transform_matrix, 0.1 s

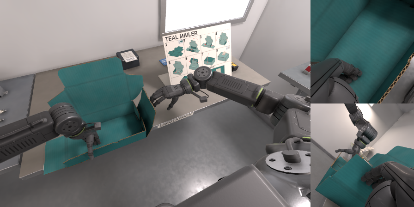R 461 -214 107, 7 48 -87, 12 86 49, 71, tips 13 0 105, 18 84 106, 3 85 106, -10 83 102, -23 83 88. L 424 85 39, -52 8 -85, -83 20 52, 81, tips 13 7 103, 18 -89 104, 3 -89 105, -10 -90 102, -23 -87 86. Base. Camera 120 -33 570, 60 -27 -75, -41 -91 0
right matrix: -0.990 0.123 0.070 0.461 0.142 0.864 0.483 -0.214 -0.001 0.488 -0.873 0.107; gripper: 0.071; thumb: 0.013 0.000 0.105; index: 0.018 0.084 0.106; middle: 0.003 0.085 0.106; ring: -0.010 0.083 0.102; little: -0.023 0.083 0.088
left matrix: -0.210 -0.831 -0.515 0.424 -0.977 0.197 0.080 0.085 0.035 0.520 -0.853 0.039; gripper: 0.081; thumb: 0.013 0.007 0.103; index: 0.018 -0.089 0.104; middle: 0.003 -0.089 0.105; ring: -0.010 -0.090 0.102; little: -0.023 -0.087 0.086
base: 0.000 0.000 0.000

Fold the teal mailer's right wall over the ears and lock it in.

right matrix: -0.995 0.088 0.045 0.469 0.099 0.883 0.458 -0.172 0.000 0.460 -0.888 0.113; gripper: 0.037; thumb: 0.014 0.029 0.103; index: 0.017 0.069 0.108; middle: 0.003 0.077 0.106; ring: -0.011 0.082 0.102; little: -0.023 0.082 0.088
left matrix: -0.209 -0.804 -0.557 0.420 -0.977 0.198 0.080 0.087 0.046 0.561 -0.827 0.027; thumb: 0.012 0.005 0.104; middle: 0.007 -0.109 0.101; little: -0.023 -0.088 0.085
